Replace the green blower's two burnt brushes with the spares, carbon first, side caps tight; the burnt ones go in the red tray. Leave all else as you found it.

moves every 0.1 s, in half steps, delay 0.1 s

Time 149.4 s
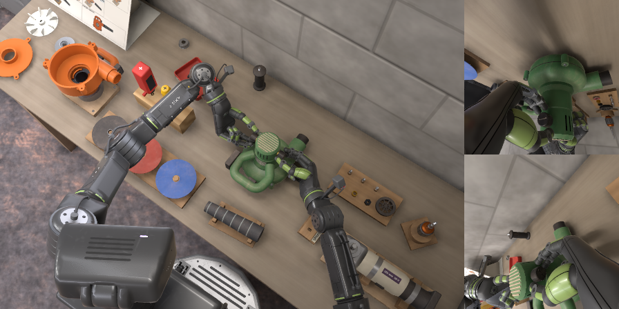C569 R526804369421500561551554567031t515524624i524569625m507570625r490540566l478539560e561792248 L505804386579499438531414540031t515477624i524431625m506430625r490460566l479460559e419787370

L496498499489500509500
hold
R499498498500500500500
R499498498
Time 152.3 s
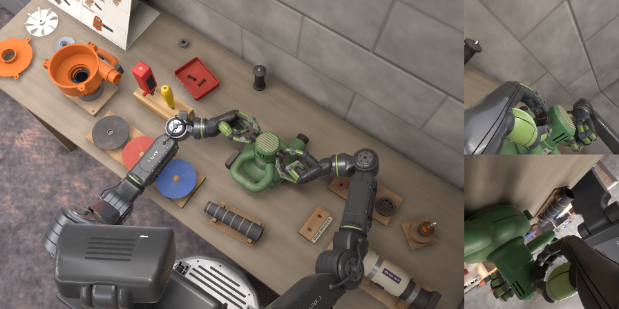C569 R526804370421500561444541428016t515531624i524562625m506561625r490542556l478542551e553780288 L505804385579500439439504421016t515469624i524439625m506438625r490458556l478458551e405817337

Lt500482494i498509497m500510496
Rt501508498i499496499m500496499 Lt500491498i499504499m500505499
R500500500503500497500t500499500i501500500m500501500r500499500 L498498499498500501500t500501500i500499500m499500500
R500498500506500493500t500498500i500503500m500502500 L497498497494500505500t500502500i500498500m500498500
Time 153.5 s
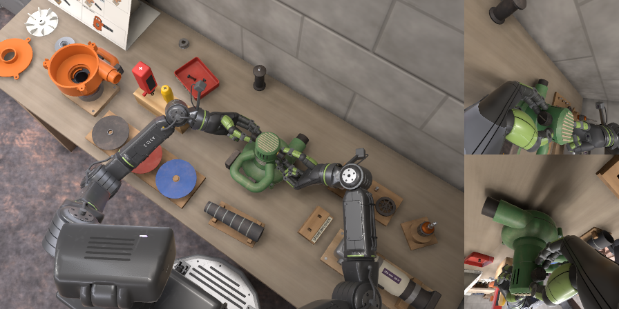C569 R526804370421500562483596479031t515524624i524570625m506571625r490540562l478540557e562783270 L505804385578500438457427447031t515476624i524430625m506430625r490459563l478460557e398807352

R499496498575500439500r500500502l501499502 L498500499423500562500r500500502
R499496498577500440500r500500502 L499498498425500561500r500500502l500500501
R499496498577500440500r500500502 L498496499425500563500r500501501
R498498499574500441500r500500502 L501498498423502562500l500501501
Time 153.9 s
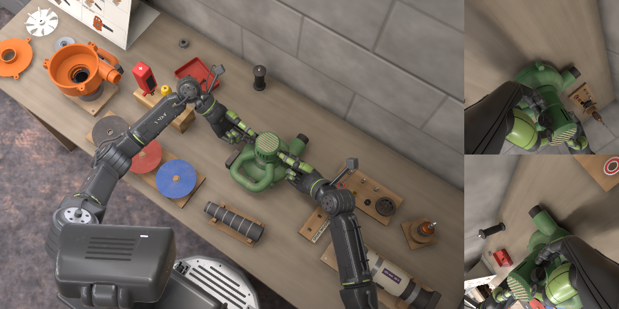C569 R526804370421500561527590535031t515524624i524570625m506570625r490540565l479539559e564787256 L505804386579500439499400499031t515476624i524430625m506430625r490459565l478460559e407797365

R498498499577500440500e483528459 L501498496423502562500
R499498498568500447500 L499498496434502553500e572438524
R499498498538502470500 L497498497464500531500
hold
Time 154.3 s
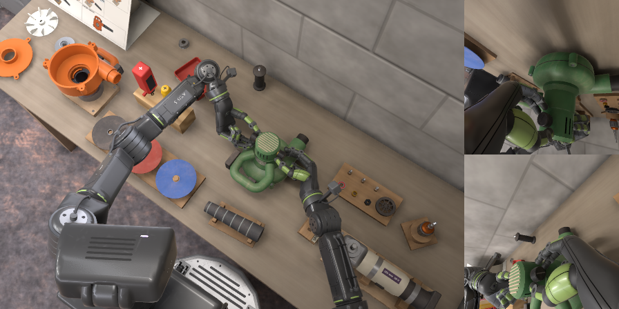C569 R526804369421500561555545571031t515524624i524570625m506570625r490540566l479539559e561792247 L505804386579500438537420548031t515476624i524430625m506430625r490460566l478461559e423784371

hold
R496496499500500500500
L498498499500500500500
hold
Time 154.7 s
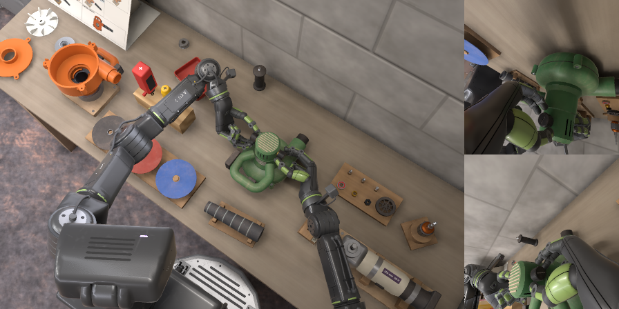C569 R526803369421500562556542571031t515524624i524570625m506570625r490540566l479539559e560794246 L505804385579500438538422549031t515476624i524430625m506430625r490460566l478461559e424783372

L501498498
hold
Rt500507500i500496500m500496500 Lt500496500i500504500m500505500
R498498499498500501500t500508500 L499496498503500497500
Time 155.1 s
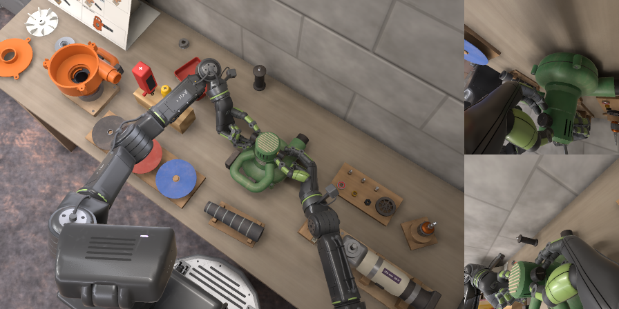C569 R526803369421500562556542571031t515524624i524570625m506570625r490540566l479539559e560793246 L505804386579500438539422549031t515476624i524430625m506430625r490460566l478461559e425783372

R498498499497500503500t500503500i500496500m500496500 Lm500505500
R498498499497500503500t500498500i500496500m500496500 L498498499503500497500t500497500i500504500m500505500
R498498499494500505500t500497500i500496500m500496500 L498498499506500495500t500497500
R498498499491500508500t501500500i499500500m501500500 L498498499509500492500t500497500i500504500
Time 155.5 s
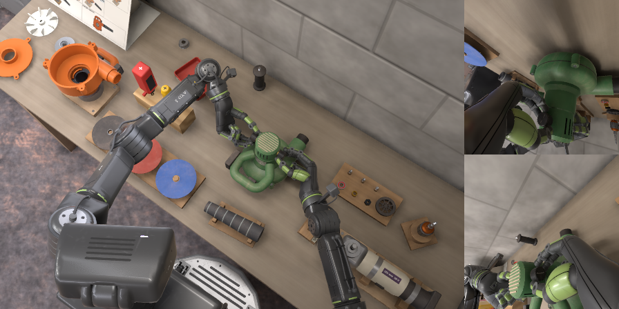C569 R526804370421500562555545570022t515527624i524565625m506564625r490540566l479539559e560793246 L505804386579500438537420547021t515472624i524435625m506437625r490460566l478461559e424783372

R498498499481500515500t501514497i499495499m500496498r500500499l500500499 L499498498519500485500t501492498i499503499m500504498
R498498499456500535500t503530490i498488496m500489495r500500497l500500498 L498498499544498465500t502480493i498508497m500510495r500500497l501499498
R498496499434500553500t505541480i497481492m499482491l501500497 L498498499566498447500t502475490i498510496m500512494
R500498500426500559500t505535483i497484493m499486493r500500497e519464549 L496498499575500439500m500512495r500500497l501499497
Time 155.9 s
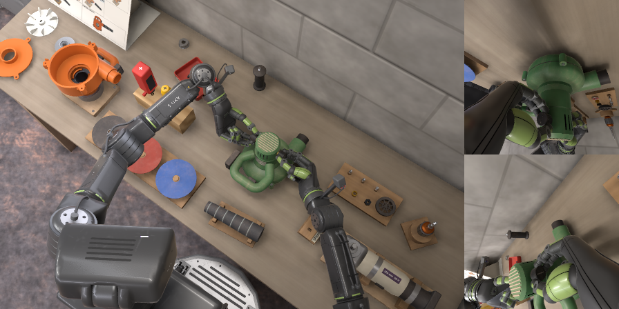C569 R526804370421499562543570557015t514531624i524562625m506561624r490540564l479539558e561792249 L505804385579500439520406526016t516469623i523438624m506438625r490460564l479461558e418786371

R502500501423500560500t505532486i498485494m499485494r500500497l501501497 L498498501577500438500t501475490i498511496m499513494r500500497
R502500501423500562500t505529488i498486495m499486494 L498498501577500438500t501472488i498513495m499514493r500500497l500500498
R501500498423500562500t505528489i498487496m500488495r500500497l500500498 L498498499577500438500t501474489r500500497l500500498
R500500500423500562500t505525491i498489497m500490496r500500497l500500498 L496498499577498438500t500475490i499512496m500513494r500500497l500500498e455556442
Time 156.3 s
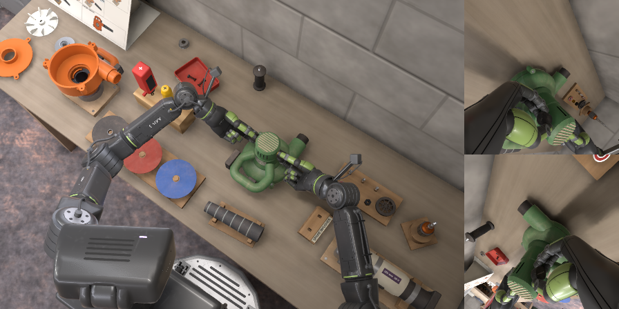C569 R526804370421499562504600506015t514531624i524561624m505561624r491540561l480540555e564785260 L505804385578500438476408470015t517468623i523438624m505439624r490460561l479460556e402796365

R500500500423500560500t504521493i499491497m500492497l500500498 L496498499575498439500t500476491m500512495l500499498
R501498498426500557500t503518494i499493497m500493497r500501497l500501498 L498498499572498440500t499478492i498511497r500499498l500499498
R499498498431500556500t503514496i499495498m500495498 L498498499570500442500t499479492i498510497m500511495r500499498l500499498
R498500499433500555500t503512496l500501499 L498498499567500445500t499481493i498509497l500499498e531548432
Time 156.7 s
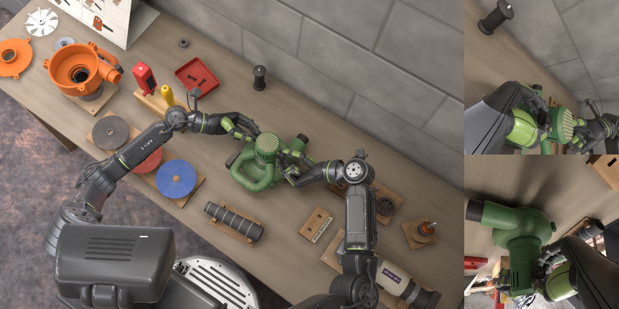C569 R526804370421500562464581453015t514531624i524562625m505562624r491540558l479540552e561782274 L505804385579500438445456430015t516468623i523438625m505438625r490460558l478459553e395807352

R499500498436500552500t503513496r499501499l500501499 L498496499566498447500t499483494i499508497m501510496r499499499e566550420
R499498498453500538500t503515495i499492498m500493497 L496498499548498460500t499484494m501509496e568538435
R499498498478500516500t503519494i499491497m500492497r499501499l500501499 L499498498522498482500i499507498r499499499l500500499
Rt503521493i498489497m500491496r500502499 Li499506498r500498499
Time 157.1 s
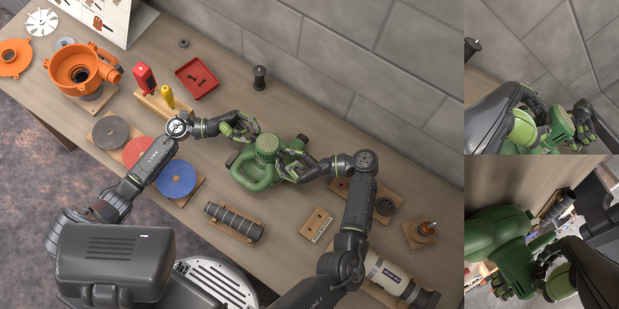C569 R526804370421500561444541428016t515531624i524562625m506562624r490541557l479541551e554780287 L505804385579499439439505421016t515469623i523438624m506438625r490459557l478458552e405817337

Rt504522493m500490496 L496496499t500482494i499507498
Lt500480493i499508497m499511495
Rt503521493 Lt500479493i499509497
Rt503519494i499490497m500491497
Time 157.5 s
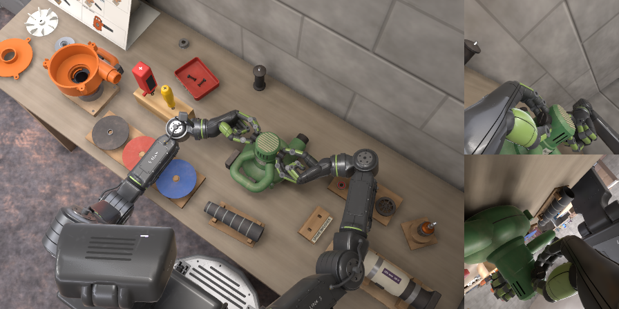C569 R526804370421500561444541428015t515531624i523562625m506561624r490543556l478542551e554780288 L505804385579500439439506421015t515469623i524439624m506438625r490457556l478458551e406817336

R499500498t503517495i499491497m500493497
Rt502515495i499492497
Rt502514496i499493498m500494498 L498498499
Rt502513496i499494498m500495498 Lt500481493i498508497
Rt502512496
Rt502509498i499496499m500497499 Lt500487496i499505498m501507497
R499500498502500499500t500503500i500499500m500499500 L498498499498502501500t500496499i500502500m500502499
R499500498505500497500t500499500i500501500m500501500 L498498499495502503500t500501500i501499500m500499500
R499498498508500494500t500497500i500503500m500503500 L498498499492500506500t500503500i500497500m499497500
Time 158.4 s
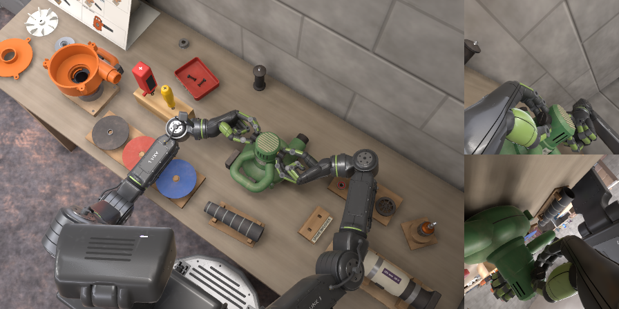C569 R526804370421500561444541428017t515530624i524562625m506561625r490543556l478542551e554780288 L505804385579500439439505421016t515469624i524438624m506438625r490457556l478458551e406817337

R499498498517500486500t500495500i500506500m500506500 L498498499486500512500t500505500i500495500m500494500
R499498498536500471500t501494500i500507500m500508500r500499502l500499501 L499498498464500529500t500505500i500494500m500493500r500501502l500501501
R498498499555500456500t500496500i500505500m500506500r500498506l500498505 L499496498445502544500m501496500r500502506l501502505e467472548
R499496498566500447500m500503500r500498504l500498504 L499496498434502553500i500497500m501498500r500502505l501502504
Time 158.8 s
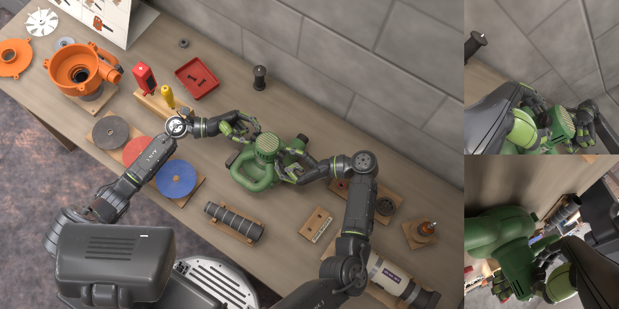C569 R526804370421500561450558436027t515525625i524567625m506567625r490543556l478542551e556781283 L505804385579499439439487422026t515474624i524433625m505432625r490457556l478459551e402815340

R499496498569500444500r500499507l501499506e531504432 L500498500428500558500i500499501r500503505l501502504
R501496498572500440500t500501500r500499505 L500498500425500563500r500502503l500501505
R501498498575500439500l501500504 L500498500422500564500r500501503e530450566
R499498498577500440500r500500502l500500502 L500498500420500564500
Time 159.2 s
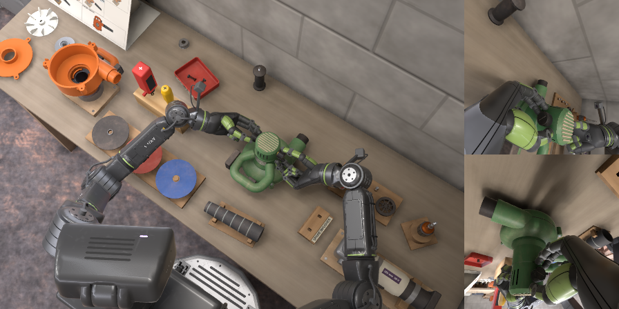C569 R526804370421500561482596477032t515523625i524570625m506570625r490541564l479539557e563782269 L505804385579500438457428445031t514476624i524430625m506430625r490461563l479461556e399806354

R499496498577500440500 L501498498420500564500r500500502
R498496499577500440500 L499498498422500564500r500499501
R498496499577500440500 L499498498423500562500r500499501
R499498498575500439500 L499498498423502560500r500499501
